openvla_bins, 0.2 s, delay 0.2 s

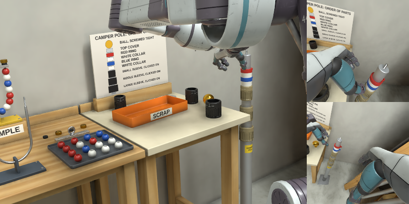R 639 -275 1476, 7 96 28, -18 -27 95, 119, tips 21 -14 152, 30 130 154, 6 130 155. L 353 -159 1677, 50 53 69, 75 14 -65, 66, tips 21 -15 153, 30 -101 154, 6 -101 154. Camera 1367, -7 -96 -29

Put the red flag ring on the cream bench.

128 128 128 128 128 128 255 128 128 128 128 128 128 128 128 128 128 128 128 128 128 128 143 128 128 128 128 128 128 128 128 128
